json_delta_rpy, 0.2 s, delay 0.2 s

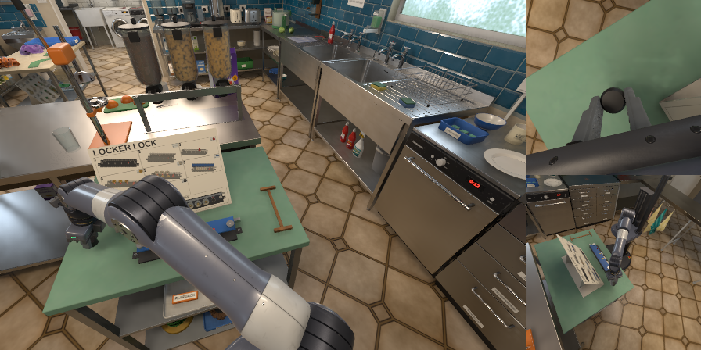R 603 447 63, 13 32 -94, 93 -38 0, 30. Base. Camera 18 120 693, 67 -31 -67, -42 -91 0

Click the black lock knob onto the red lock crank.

{"arm": {"position": {"x": -12.7, "y": -44.4, "z": 5.5}, "rotation": {"roll": -0.4, "pitch": 0.1, "yaw": -3.4}, "grip": 0.00}}
